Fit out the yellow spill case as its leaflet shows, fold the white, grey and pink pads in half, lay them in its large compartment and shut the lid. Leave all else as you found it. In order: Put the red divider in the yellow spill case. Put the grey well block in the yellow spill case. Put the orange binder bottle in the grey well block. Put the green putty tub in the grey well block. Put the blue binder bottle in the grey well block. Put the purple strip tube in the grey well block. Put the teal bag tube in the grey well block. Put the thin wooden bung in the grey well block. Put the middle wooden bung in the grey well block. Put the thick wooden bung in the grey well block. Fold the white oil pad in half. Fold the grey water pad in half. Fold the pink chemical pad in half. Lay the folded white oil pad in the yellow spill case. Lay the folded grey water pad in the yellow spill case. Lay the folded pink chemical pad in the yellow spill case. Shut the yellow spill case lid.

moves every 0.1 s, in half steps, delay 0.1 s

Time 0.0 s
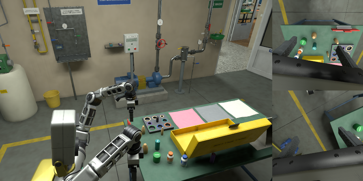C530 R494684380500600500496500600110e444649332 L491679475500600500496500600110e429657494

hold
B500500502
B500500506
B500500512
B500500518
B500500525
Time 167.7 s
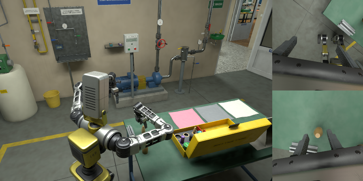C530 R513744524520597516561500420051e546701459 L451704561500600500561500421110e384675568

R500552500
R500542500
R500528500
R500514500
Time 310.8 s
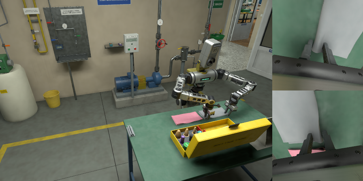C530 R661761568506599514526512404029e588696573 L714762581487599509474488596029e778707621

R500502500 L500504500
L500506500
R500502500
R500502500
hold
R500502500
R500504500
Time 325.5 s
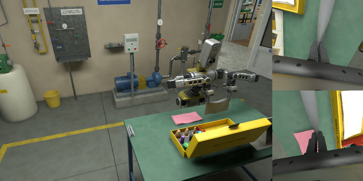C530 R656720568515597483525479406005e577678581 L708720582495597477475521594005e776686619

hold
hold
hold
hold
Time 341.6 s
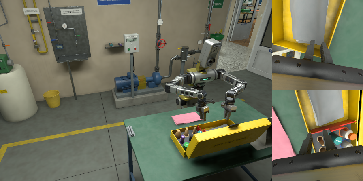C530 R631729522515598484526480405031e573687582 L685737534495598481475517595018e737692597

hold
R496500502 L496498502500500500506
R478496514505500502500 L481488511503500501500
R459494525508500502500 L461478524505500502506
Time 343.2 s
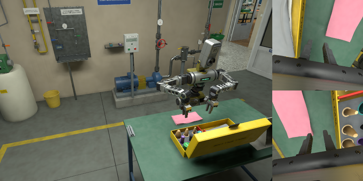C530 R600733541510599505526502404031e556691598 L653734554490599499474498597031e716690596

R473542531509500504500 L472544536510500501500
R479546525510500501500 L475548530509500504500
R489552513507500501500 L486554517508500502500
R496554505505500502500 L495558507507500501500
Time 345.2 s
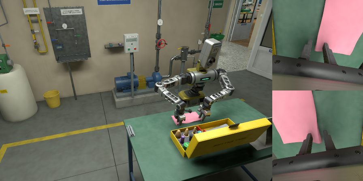C530 R593760549507599515525512404031e553697602 L645760562487599510474487596031e712705597

L500502500
R500500500
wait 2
R500502500 L500502500
L500506500
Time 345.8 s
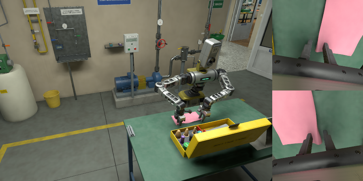C530 R593761549507599515525512404031e553697602 L645761562487599510474487596031e712706597

R500502500 L498508501
R500502500500500500492 L498506501500500500492
L498504501
hold
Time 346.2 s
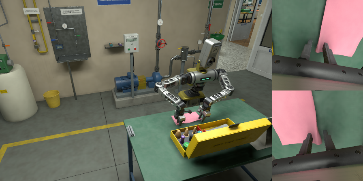C530 R593762549507599515525512404023e553697602 L645762562487599510474487596023e712706597

R502502499 L499506498
R500504500500500500492 L499506498498500501492
hold
R500502500
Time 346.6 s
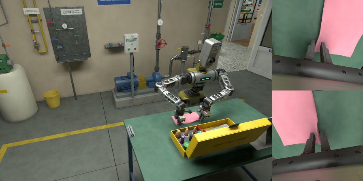C530 R593762549507599514525512404015e553697602 L645762562486599509475487596016e712706597

R500502500
R500504500500500500493 L501506497499500498492
hold
L502508495
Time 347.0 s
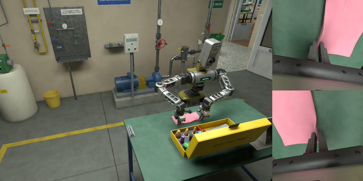C530 R593762549507599514525512404007e553697602 L645762563487599510475487596008e712706597

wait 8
L502506495
R500506500
R500504500
L503508496
hold
hold
hold
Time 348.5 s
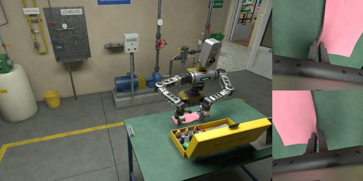C530 R593762549507599514525512404007e553697602 L645762563487599510475487596007e712706597

R500506500
hold
R500504500
L502506495
hold
L502508495
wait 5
R500506500
hold
R500504500
hold
hold
R500506500
L503506496
hold
L502508495
R500504500
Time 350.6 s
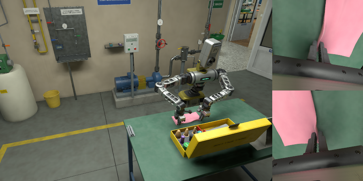C530 R593762549507599514525512404007e553697602 L645762562487599510475487596008e712706597

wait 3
R500506500
hold
L502506495
hold
R500504500
L503508496
hold
hold
R500506500
L502506495
hold
R500504500
L503508496
hold
hold
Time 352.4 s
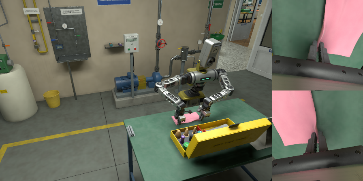C530 R593762549507599514525512404007e553697602 L645762563487599510475487596007e712706597

R500498500 L503500496497498499500
R498488501497500499500 L501490497
R499476503 L500478500495498498500
R499468503496498500500 L500468504493500499500
R500466504495498498500 L498466505493500499500
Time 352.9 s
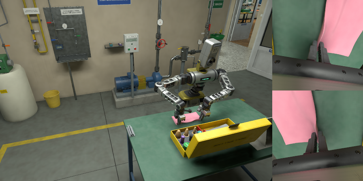C530 R593760549507599513525511404007e552697603 L645760562487599508474489596007e713705597

R498466505495500498500 L499466507495500498500
R498466508495500498500 L496464509494500497500
R498468508495500498500 L497466511494500497500
R499474507495500498500 L498474508495500498500
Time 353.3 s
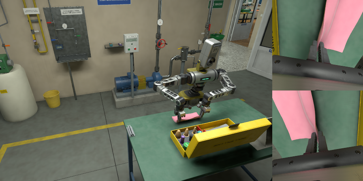C530 R593752551508599509526507404007e550696607 L645753564488599503473494596007e715700596

R500484504 L500484504
R499492503 L501492502
L500498500
hold
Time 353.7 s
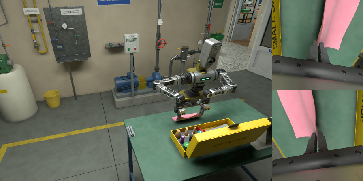C530 R593748552509599507526504404007e549695609 L644748565489599500473497596007e715698596

hold
R500490500497500499500 L499490503497500499500
R501476502495500498500 L500476504495500498500
R500462504491500496500 L501462506492500498500
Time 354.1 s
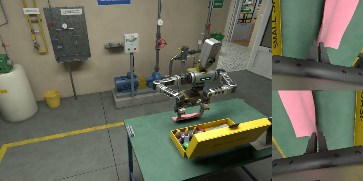C530 R593747552509599505526503404007e549695609 L644747565490599499473498596007e715697596

R501456506489500497500 L501454506490502499500
R501452506487500498500 L499450507489502497500
R505452504489500497500 L501450506489500497500
R508452502489500497500 L506452506489500497500
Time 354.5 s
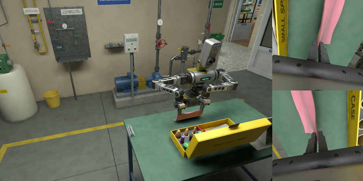C530 R593737553511599497526494404007e547695613 L644737567491599492474506596007e716691596

R512452500489500497500 L512454500489500497500
R517454498489500497500 L517454498489500497500
R520454496489500497500 L520454496489500497500
R522454495489500497500 L522454495489500497500
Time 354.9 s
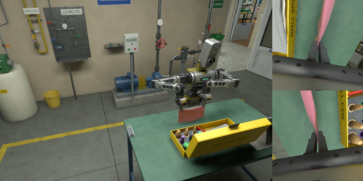C530 R596727553514598489526486404007e546694614 L647727567494598483474514596007e718685597

R522456495489500497500 L522456495489500497500
R518466495489500497500 L518464495492500498500
R511476496 L511476496495500498500
R505488497497500499500 L506488499
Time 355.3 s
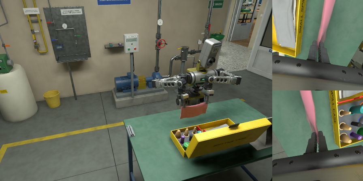C530 R600719552516597481525478406007e547693613 L651719566495597477475522594007e722679598

R502496499 L502496499497500499500
hold
hold
hold
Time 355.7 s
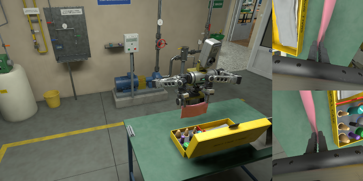C530 R600717552516597481525477406007e547692612 L652718566496597475475523594007e722678598

hold
hold
hold
hold
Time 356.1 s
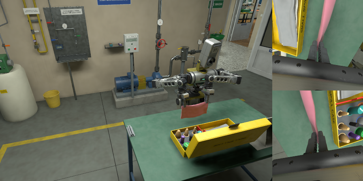C530 R600717552516597481525477406007e547692612 L652718566496597475475523594007e722678598

hold
hold
hold
hold
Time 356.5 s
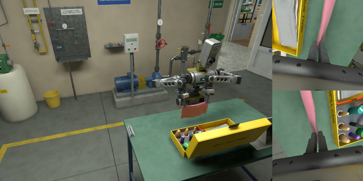C530 R600717552516597481525477406007e547692612 L652718566496597475475523594007e722678598

hold
hold
hold
hold
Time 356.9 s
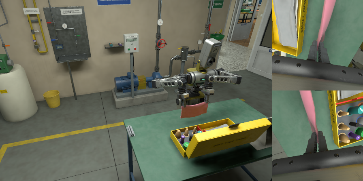C530 R600718552516597481525477406007e547692612 L652718566496597475475523594007e722678598

hold
hold
hold
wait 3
R513496495497500499500 L513496495
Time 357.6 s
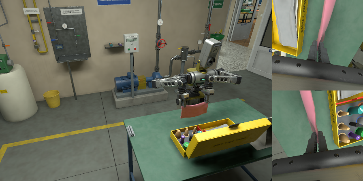C530 R600718552516597481525477406007e547692612 L652718566496597475475523594007e722678598

R526492490495500498500 L527492492497500499500
R541488487493500499500 L541488487493500499500
R549484485492500498500 L548484483492500498500
R554482482492500498500 L553482480492500498495
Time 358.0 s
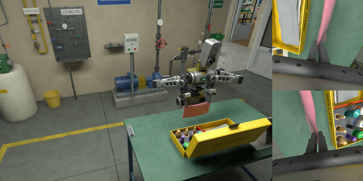C530 R605716550517596478525474407007e549691609 L657716564496596473475525593007e727677598

R553482480492500498500 L555482479492500498500e545498507
R552484478492500498500e523484467 L555484479492500498500e542502506
R551486477490500499500 L551486477491500496500
R548488471489500497500 L546490472491500496500
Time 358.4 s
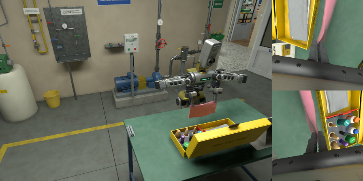C530 R617713546518594473525469408007e554689601 L668713560498594467475531592005e736677600

R545494466492500498500 L544494464492500498500
R539496458492500498500 L541496459492500498500
R538498456492500498500 L539498456490500499500
R537500455492500498500 L537500455490500499500
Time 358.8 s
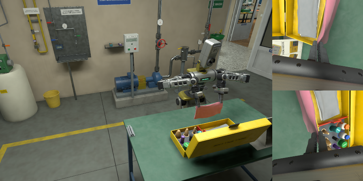C530 R627711539520592467524462411007e559686594 L678711553500592462476537590005e743677601

R536500453492500498500 L536500453492500498500
R534502449492500498500 L532502450492500498500
R529502450492500498500 L529502450492500498500
R524504448492500498500e523494480 L524504448492500498500
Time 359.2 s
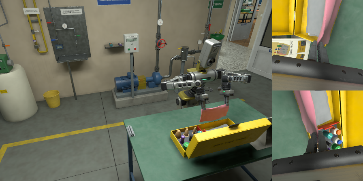C530 R634711529521590462524457413007e566686588 L686711543501590456477543587005e746678602

R519506446492500498500 L520506446490500499500
R517506443490500499500 L517508443490500499500
R517508443490500499500 L517508443492500498500
R515508444492500498500 L515508444492500498500
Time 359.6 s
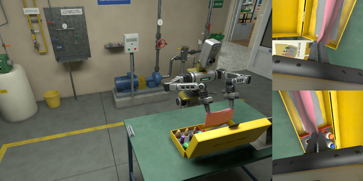C530 R639712518523587457523452415007e572685583 L690712531502587451477548585005e745679601

R515510444492500498500 L515508444490500499500
R515510444491500496500 L515510444490500499500
R516512446492500498495 L517512443489500497500
R516514446490500499500 L514516447491500496500
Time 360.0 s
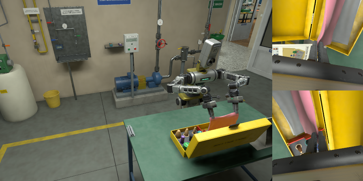C530 R643714506524584452522447418007e577687579 L694714519504584446478553582005e742682600

R516518446490500499500 L514518447492500498500
R514520447489500497500 L514518447490500499500
R512520448491500496500 L515520448490500499500
R510516460492500498500 L509516458492500498500
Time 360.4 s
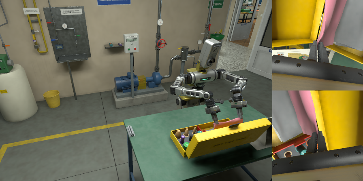C530 R646718494526580446521441422005e584689575 L697718508505581441479558578005e736685598

R507510471 L507510471495500498500
L504504486
hold
hold
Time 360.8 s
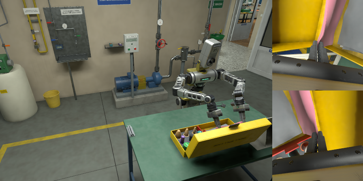C530 R648720487526578444521438424004e588690573 L699721501506578438480561576005e732687597

hold
L500500500
hold
hold
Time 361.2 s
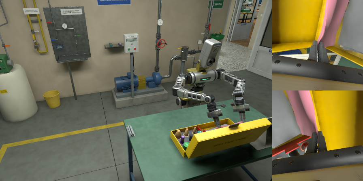C530 R648720488526578444521438424004e588690573 L699721501506578438480562576005e732687597

hold
hold
hold
hold
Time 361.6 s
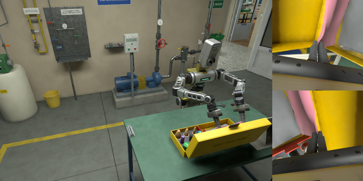C530 R648720488526578444521438424004e588690573 L699721501506578438480561576005e732687597

hold
hold
hold
hold
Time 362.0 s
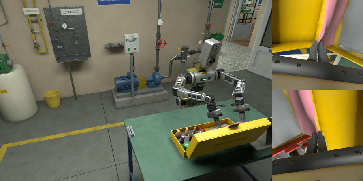C530 R648720488526578444521438424004e588690573 L699721501506578438480561576005e732687597

hold
R500502500
R499508498 L500506500
R497516499 L497516499
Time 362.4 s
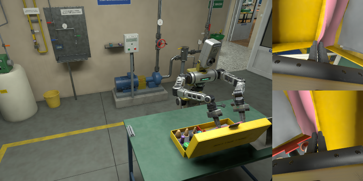C530 R648720488526578444521438424004e588690573 L699721501506578438480561576005e732687597

R496522502 L496524502501500502500
R496526505503500501500 L494528506503500501500
R496528509 L496528509503500501500
R496528514505500502500 L493528513503500501500
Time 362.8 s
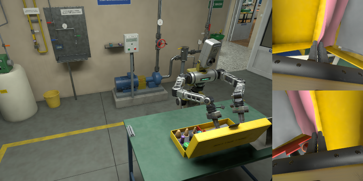C530 R647725488526579444521439424004e587692573 L698725502506579439479561577005e732689597

R494528519505500502500 L495526516505500502500
R494526522505500502500 L495524521505500502500
R494526522505500502500 L495524523505500502500
R495524521505500502500 L495526523505500502500
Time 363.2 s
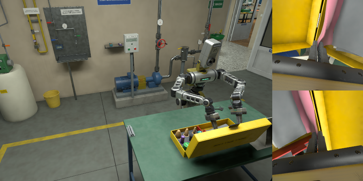C530 R646731492525581447521442421005e584694574 L697731505505581442479558579005e735691597

R494524522505500502500 L495526521507500501500
R494524522505500502500 L495524521507500501500
R495524523505500502500 L493524524505500502500
R495524523507500501500 L493524524505500502500
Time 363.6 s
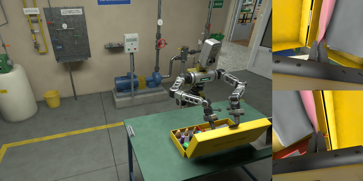C530 R644736496524583450522445419005e582696576 L696736510504584445479554581005e737693597

R495524523507500501500 L495524523505500502500
R495524523505500502500 L495524523508500502500
R495524523505500502500 L495524523508500502500
R492524523507500501500e488500507 L495522523505500502500
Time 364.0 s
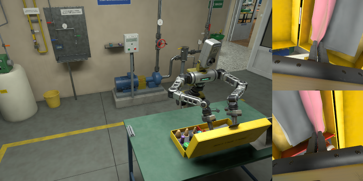C530 R643741501524586454522449417004e579697577 L694741515503586449478551583005e740695598

R493524524508500502500 L495524523505500502500
R495520523505500502500 L495524523507500501500
R495522523505500502500 L493522524507500501500
R493522524505500502500 L493520524505500502500
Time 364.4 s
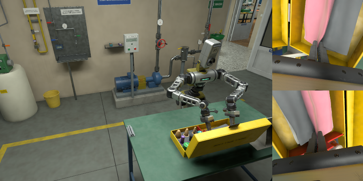C530 R642746506522588458523453415004e577698579 L693746520502588452477547585005e742697598

R494522526505500502500 L494522526505500502500
R494522526505500502500 L496522525505500502500
R493520524505500502500 L494520526505500502500
R495520523505500502500 L493520524505500502500
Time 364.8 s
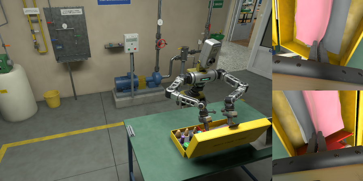C530 R640751512522589461523456413004e574699580 L692751525501590455477544587005e744699599

R495516521 L495516521
R495512516504500500500 L497510515503500501500
L498506508503500501500
hold
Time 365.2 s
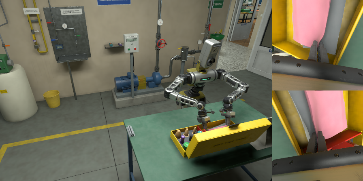C530 R639754516521590463523458412005e572700582 L691754530500590457477542588005e746700599

R500502500501500502500
hold
R500500500500500500519 L500500500500500500519
R500498500 L500498500
